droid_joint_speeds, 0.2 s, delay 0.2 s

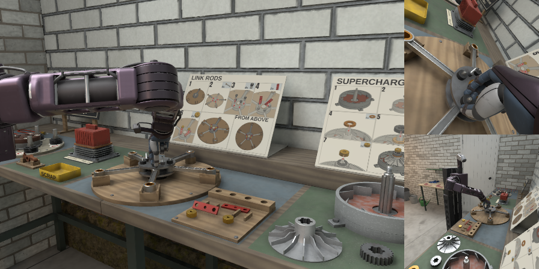R joints 99 48 -115 104 103 -33 -15, 495 -98 74, -1 3 -100, 47 88 2, 14, tips 13 24 105, 20 51 106, 6 51 105, -9 36 47, -19 35 42. Torso joints 633. Base. Camera -120 -917 384, 69 69 -22, 70 -71 -1

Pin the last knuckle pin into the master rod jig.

[0.00, 0.00, 0.00, 0.00, 0.00, 0.00, 0.00, 0.69, -0.001, -0.031, -0.001, 0.001, 0.038, -0.001, 0.003, 0.031, 0.002, 0.000, 0.000, 0.000, 0.000, 0.000, 0.000, 0.000, 0.000, 0.000, 0.00]
